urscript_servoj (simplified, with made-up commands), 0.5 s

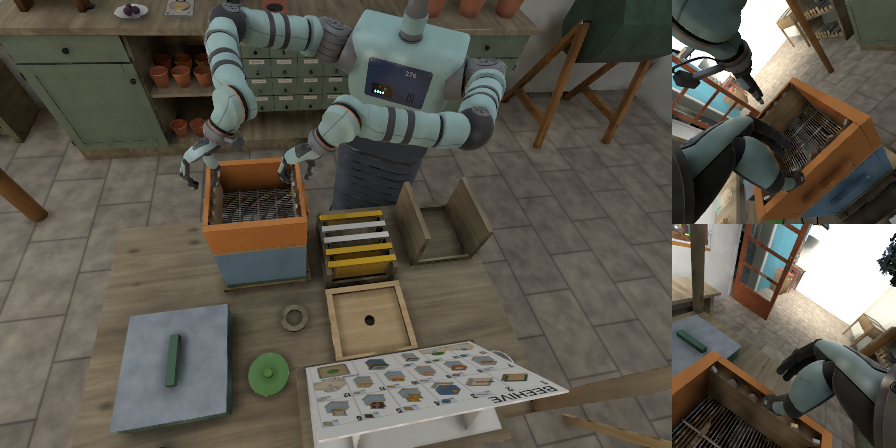R joints 105 68 -93 87 96 -92 138, 634 -330 383, 25 14 -96, 49 -87 0, 30, tips 13 18 104, 17 60 105, 3 60 105. L joints 105 23 -71 71 110 -69 30, 528 -142 383, -1 0 -100, -49 87 0, 31, tips 12 -18 104, 18 -61 105, 4 -61 105. Torso joints 249. Base. Camera 1032 82 985, -56 -12 -82, -33 94 8
right: servoj([1.8261, 1.1950, -1.6154, 1.5109, 1.6675, -1.6022, 2.4054])
right: rq_move(160)
right: set_thumb([0.013, 0.018, 0.104])
right: set_index([0.017, 0.060, 0.105])
right: set_middle([0.003, 0.060, 0.105])
left: servoj([1.8290, 0.3957, -1.2439, 1.2339, 1.9249, -1.2007, 0.5254])
left: rq_move(158)
left: set_thumb([0.012, -0.018, 0.104])
left: set_index([0.018, -0.061, 0.105])
left: set_middle([0.004, -0.061, 0.105])
set_torso([0.249])
set_base([0.000, 0.000, 0.0000])

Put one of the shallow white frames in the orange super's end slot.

right: servoj([1.6965, 1.1501, -1.4679, 1.4514, 1.6359, -1.6694, 2.3807])
right: rq_move(159)
right: set_thumb([0.012, 0.017, 0.104])
right: set_index([0.018, 0.060, 0.105])
right: set_middle([0.003, 0.061, 0.105])
left: servoj([1.7297, 0.3395, -1.1218, 1.1736, 1.8663, -1.2939, 0.5067])
left: set_thumb([0.012, -0.017, 0.104])
set_torso([0.289])
set_base([0.000, 0.000, -0.0001])
